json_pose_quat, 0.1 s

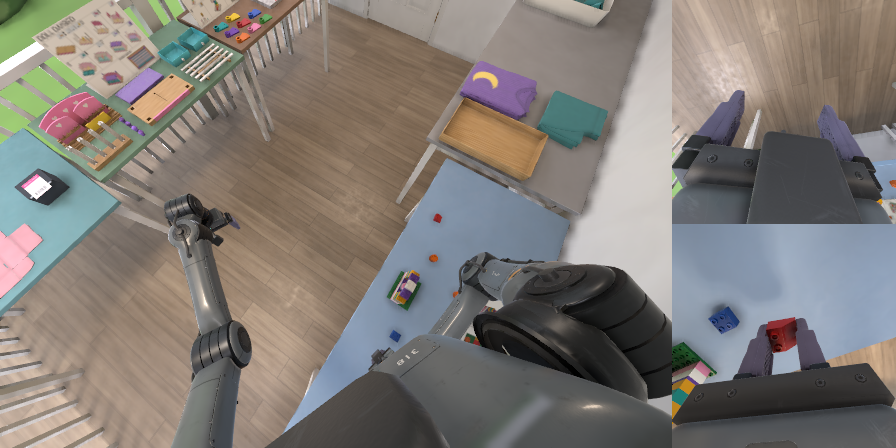R -38 -55 841, 0 0 -100, -16 99 0, 31. L 607 188 980, 0 0 -100, 0 -100 0, 94. Base. Camera 205 -28 1731, 27 -17 -95, -53 -85 0
{"right": {"position": [-0.038, -0.055, 0.841], "rotation": [0.000, 0.078, -0.997, -0.002], "gripper": 0.031}, "left": {"position": [0.607, 0.188, 0.980], "rotation": [0.000, -1.000, 0.000, 0.000], "gripper": 0.094}, "base": [0.000, 0.000, 0.000]}

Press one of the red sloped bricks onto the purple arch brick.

{"right": {"position": [-0.020, -0.082, 0.861], "rotation": [-0.001, 0.199, -0.980, -0.001], "gripper": 0.000}}
